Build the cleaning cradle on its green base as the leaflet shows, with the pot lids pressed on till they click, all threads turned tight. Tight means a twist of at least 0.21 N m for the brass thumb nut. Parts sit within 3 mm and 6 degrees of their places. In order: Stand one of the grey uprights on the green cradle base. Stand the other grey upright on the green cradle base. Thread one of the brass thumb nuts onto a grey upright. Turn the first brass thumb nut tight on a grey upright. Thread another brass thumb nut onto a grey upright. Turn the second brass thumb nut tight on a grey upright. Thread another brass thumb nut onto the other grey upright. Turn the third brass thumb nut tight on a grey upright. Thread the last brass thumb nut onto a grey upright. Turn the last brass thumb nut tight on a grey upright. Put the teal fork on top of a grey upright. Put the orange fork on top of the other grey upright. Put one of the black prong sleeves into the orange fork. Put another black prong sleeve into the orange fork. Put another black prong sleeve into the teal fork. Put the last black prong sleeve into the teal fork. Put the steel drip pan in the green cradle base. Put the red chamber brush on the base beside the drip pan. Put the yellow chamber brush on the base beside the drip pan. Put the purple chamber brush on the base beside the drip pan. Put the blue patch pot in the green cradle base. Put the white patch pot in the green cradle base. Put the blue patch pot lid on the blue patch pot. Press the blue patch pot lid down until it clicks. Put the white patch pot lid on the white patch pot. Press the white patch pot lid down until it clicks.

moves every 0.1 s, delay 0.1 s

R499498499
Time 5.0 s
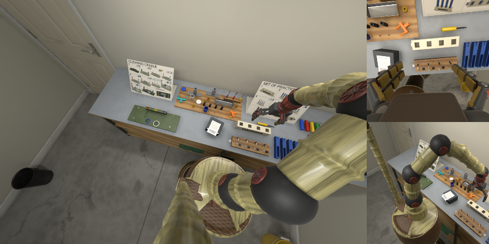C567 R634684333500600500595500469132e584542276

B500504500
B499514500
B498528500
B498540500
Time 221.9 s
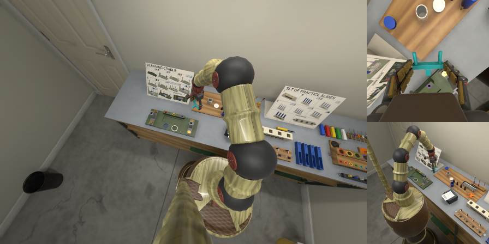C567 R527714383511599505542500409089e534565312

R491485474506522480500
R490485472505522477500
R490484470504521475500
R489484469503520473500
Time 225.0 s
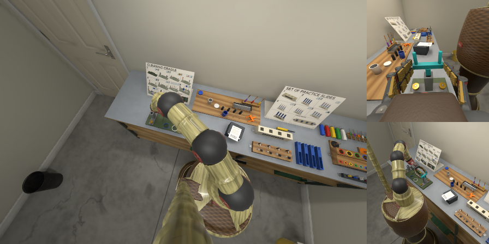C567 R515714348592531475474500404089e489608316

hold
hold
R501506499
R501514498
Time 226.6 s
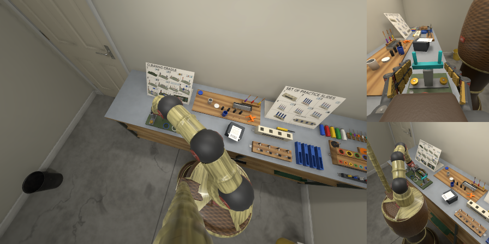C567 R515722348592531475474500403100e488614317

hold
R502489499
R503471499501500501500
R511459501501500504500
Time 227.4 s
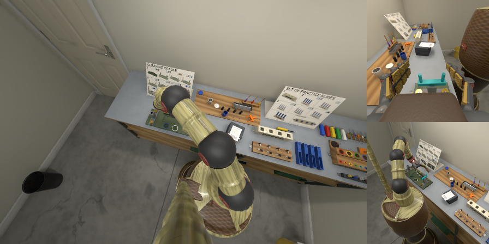C567 R524706349589540477475501403104e497593314

R555497507503497514500
R556498507504496514500
R555499506504495514500
R555498506503495514500
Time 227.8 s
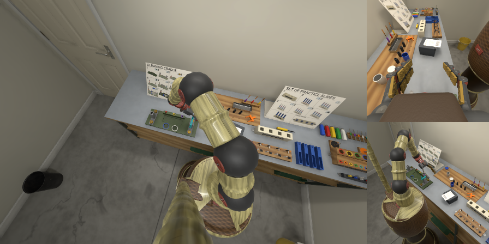C567 R545705352580557483479500402085e514577312

R555499506502495513500
R555499508502495513500
R555499507502494512500
R556498507502494512500
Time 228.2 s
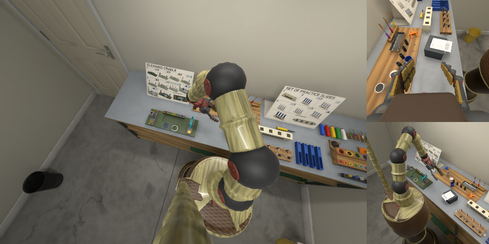C567 R567705355569572490486499401077e533566309

R556498506502494512500
R556499507502494511500
R556499507501493510500
R556499507501493510500
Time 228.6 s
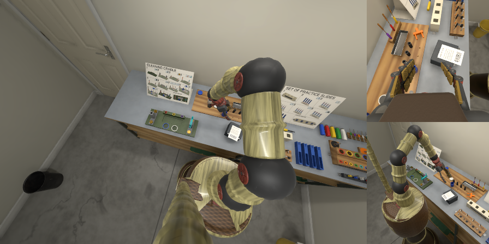C567 R590705359556583496494500400077e551559305

R557498508501492510500
R558500507500492509500
R559502507500492508500
R560506507500492508500
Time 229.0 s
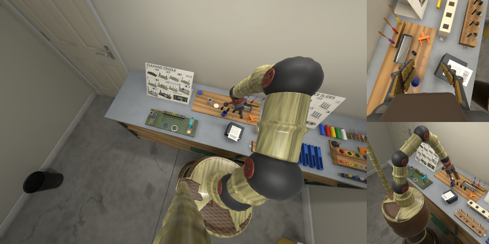C567 R612705362544590502505499400077e567557303

R560509507500491507500
R559517506500491506500
R558526507500491504500
R548534505500493503500
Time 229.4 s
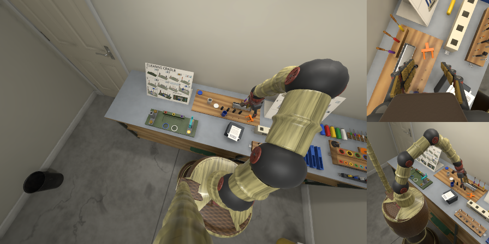C567 R636710365533594505517500401077e585561305

R532540503500495501500
R516537501500497500500
R504528500
R498515500
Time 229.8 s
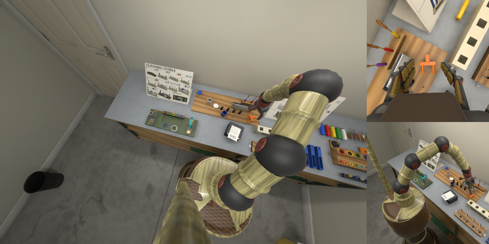C567 R651726366529596507524500403077e597574310

hold
R498500499
hold
hold
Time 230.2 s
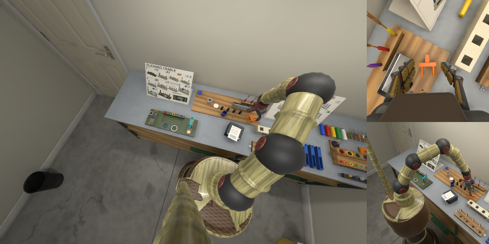C567 R652730367530595507525500403077e599578311

hold
hold
R497499499
R496499500
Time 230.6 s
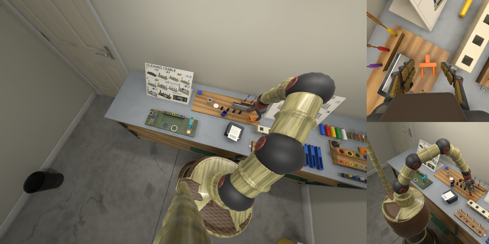C567 R652730367530595507525500403077e599578311

hold
hold
hold
R500510498
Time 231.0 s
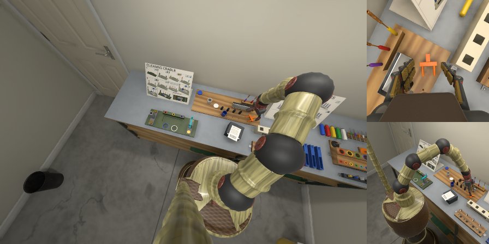C567 R651730367530595507525500403077e598578312

R500522498500500500477
R499530498
R499526500
R499516499501500499500
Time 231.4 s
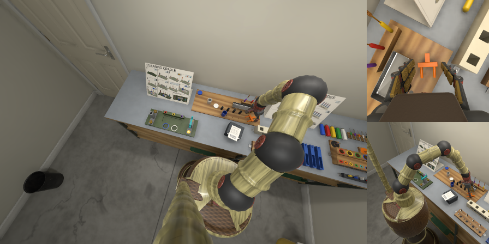C567 R651738367529595507525499403077e600584314

R499505498
R499498499
hold
hold
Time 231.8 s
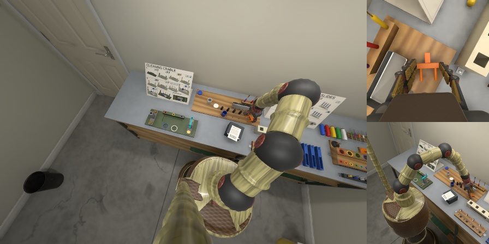C567 R651743367530595508524500403066e600588315

hold
R499499499
hold
hold
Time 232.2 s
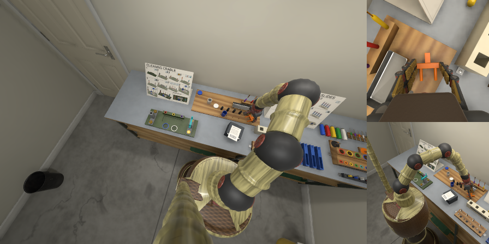C567 R651743367530595508525500403065e600588315

hold
R495480499
R489462499500501500500
R476448500500502501500
R460451498499504503500
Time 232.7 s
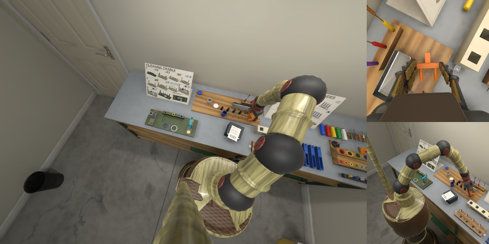C567 R648734367530595508524500403065e597582312

R447457500499506504500
R440466500498507505500
R435475499498506507500
R433479499498506509500
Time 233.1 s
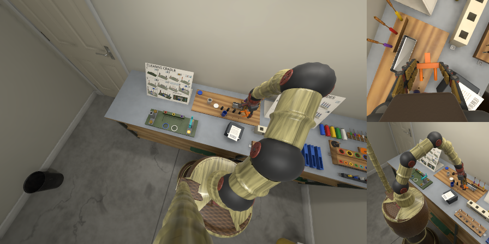C567 R628718367526596505516500401065e586567309

R433482499499506510500
R432485499499507511500
R431488498499507512500
R431488499499506512500
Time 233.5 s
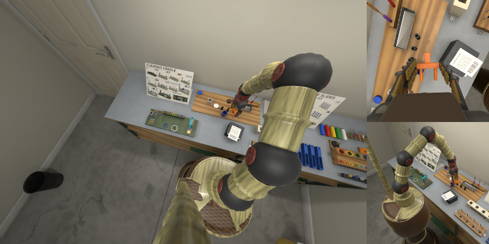C567 R600712367514599501507500400065e574559307

R432488499499506513500
R432488500500506514500
R431489499500506515500
R431489499500506516500
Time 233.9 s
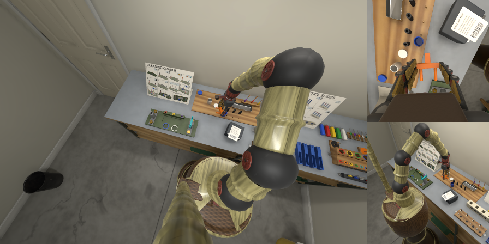C567 R569707367495600500498500400065e562553305

R432488499501506516500
R432488499502506517500
R431488499502505517500
R431487500502505518500
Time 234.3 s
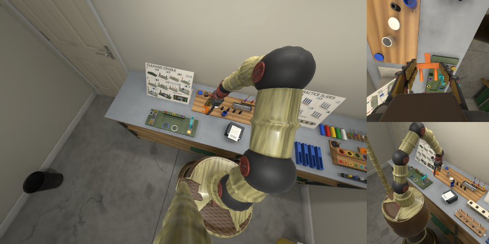C567 R545704367477597503491501400065e557552303

R432488500502505518500
R432488500502505518500
R432487499503504519500
R431487499503504519500
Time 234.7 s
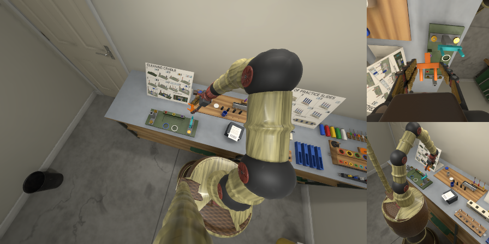C567 R517699368456589507485500401065e550552302

R432487500504504519500
R432487500504504520500
R432488500505504521500
R432489500505504521500
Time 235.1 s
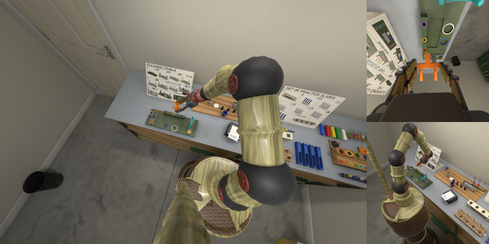C567 R489695368435575514480500402065e543555301

R432493499505503521500
R432496499505503521500
R433504499506503521500
R437511500506503520500
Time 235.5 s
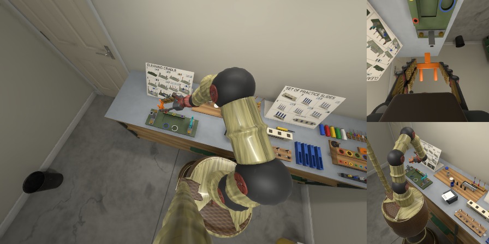C567 R458694369416550522475501403065e531568304

R448524499505502517500
R461531499504501513500
R478533498502501509500
R491527498
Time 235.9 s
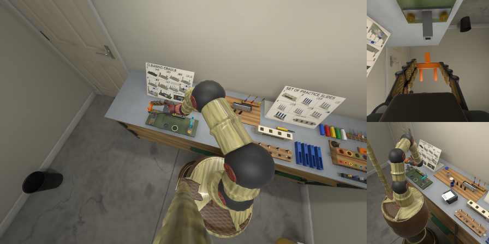C567 R441705368409532525474500403065e521588311

R499519497
R501512498501500500500
R501506498
R500502499
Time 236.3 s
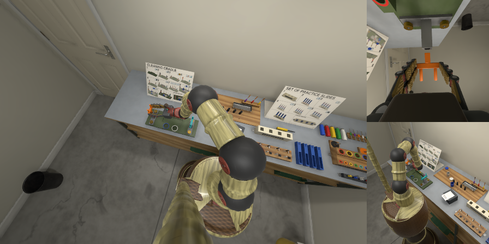C567 R440712368408531525474501404065e519594313

R500499499
hold
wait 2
R502497498
R503497498
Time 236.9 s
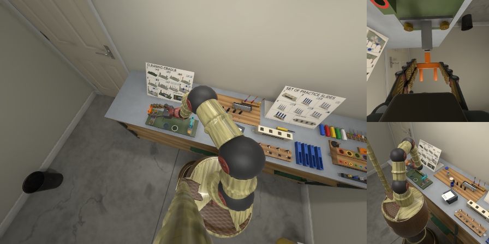C567 R440712368408531525474501404065e519594313

hold
R501498498
hold
hold
R500501499500500501500
